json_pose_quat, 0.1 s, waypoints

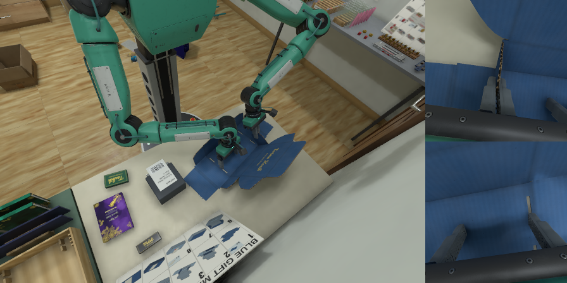R 532 -13 817, 25 4 -97, 18 -98 0, 96. L 526 158 862, 45 6 -89, 15 -99 1, 3. Base. Camera 748 -365 1613, -36 37 -86, 61 79 9
{"right": {"position": [0.532, -0.013, 0.817], "rotation": [0.011, -0.988, -0.088, -0.125], "gripper": 0.096}, "left": {"position": [0.526, 0.158, 0.862], "rotation": [0.015, -0.969, -0.076, -0.234], "gripper": 0.003}, "base": [0.000, 0.000, 0.000]}

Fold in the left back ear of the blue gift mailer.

{"right": {"position": [0.533, -0.016, 0.799], "rotation": [0.011, -0.989, -0.078, -0.125]}, "left": {"position": [0.510, 0.155, 0.828], "rotation": [0.013, -0.978, -0.069, -0.195], "gripper": 0.000}, "base": [0.000, 0.000, -0.001]}
